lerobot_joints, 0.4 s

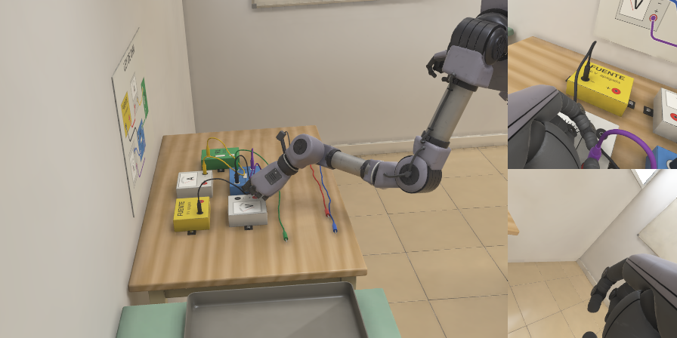R joints 0 14 131 0 -83 14, 468 -341 208, 21 -9 -97, 96 -15 22, 10, tips 16 28 109, 22 64 110, 5 43 74, -11 40 66, -27 37 60. L joints 6 21 85 -11 -53 112, 561 486 68, 68 -18 -71, -9 -98 17, 0, tips 14 -34 108, 22 -55 110, 5 -45 62, -12 -43 55, -28 -40 51. Torso joints 599. Base. Camera -687 1611 918, 67 -61 -42, -69 -72 -6
{"right_j1.pos": 0.2, "right_j2.pos": 13.8, "right_j3.pos": 130.7, "right_j4.pos": 0.0, "right_j5.pos": -82.8, "right_j6.pos": 14.4, "right_grip.pos": 11, "right_thumb_x.pos": 15.5, "right_thumb_y.pos": 28.4, "right_thumb_z.pos": 108.7, "right_index_x.pos": 22.4, "right_index_y.pos": 63.9, "right_index_z.pos": 109.9, "right_middle_x.pos": 5.0, "right_middle_y.pos": 43.3, "right_middle_z.pos": 74.3, "right_ring_x.pos": -11.3, "right_ring_y.pos": 40.0, "right_ring_z.pos": 65.9, "right_little_x.pos": -27.0, "right_little_y.pos": 37.3, "right_little_z.pos": 59.5, "left_j1.pos": 5.8, "left_j2.pos": 20.8, "left_j3.pos": 84.9, "left_j4.pos": -11.2, "left_j5.pos": -53.4, "left_j6.pos": 112.2, "left_grip.pos": 0, "left_thumb_x.pos": 13.9, "left_thumb_y.pos": -34.4, "left_thumb_z.pos": 108.0, "left_index_x.pos": 21.5, "left_index_y.pos": -54.7, "left_index_z.pos": 109.9, "left_middle_x.pos": 5.0, "left_middle_y.pos": -44.7, "left_middle_z.pos": 62.5, "left_ring_x.pos": -11.8, "left_ring_y.pos": -42.9, "left_ring_z.pos": 55.4, "left_little_x.pos": -27.7, "left_little_y.pos": -40.1, "left_little_z.pos": 50.9, "t1.pos": 598.8, "forward.pos": 0.0, "left.pos": 0.0, "turn_left.pos": 0.0}

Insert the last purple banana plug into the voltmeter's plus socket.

{"right_j1.pos": 0.2, "right_j2.pos": 14.0, "right_j3.pos": 130.8, "right_j4.pos": 0.1, "right_j5.pos": -82.8, "right_j6.pos": 14.5, "right_grip.pos": 11, "right_thumb_x.pos": 15.4, "right_thumb_y.pos": 27.8, "right_thumb_z.pos": 108.7, "right_index_x.pos": 22.5, "right_index_y.pos": 63.9, "right_index_z.pos": 109.9, "right_middle_x.pos": 5.0, "right_middle_y.pos": 43.1, "right_middle_z.pos": 73.8, "right_ring_x.pos": -11.6, "right_ring_y.pos": 40.0, "right_ring_z.pos": 66.0, "right_little_x.pos": -27.3, "right_little_y.pos": 37.5, "right_little_z.pos": 59.2, "left_j1.pos": 5.7, "left_j2.pos": 20.2, "left_j3.pos": 83.6, "left_j4.pos": -12.0, "left_j5.pos": -52.1, "left_j6.pos": 112.7, "left_grip.pos": 0, "left_thumb_x.pos": 18.1, "left_thumb_y.pos": -50.9, "left_thumb_z.pos": 100.1, "left_index_x.pos": 20.5, "left_index_y.pos": -39.7, "left_index_z.pos": 99.8, "left_middle_x.pos": 5.0, "left_middle_y.pos": -44.2, "left_middle_z.pos": 62.9, "left_ring_x.pos": -11.6, "left_ring_y.pos": -42.3, "left_ring_z.pos": 55.9, "left_little_x.pos": -27.4, "left_little_y.pos": -39.6, "left_little_z.pos": 51.1, "t1.pos": 598.7, "forward.pos": 0.0, "left.pos": 0.2, "turn_left.pos": 0.0}
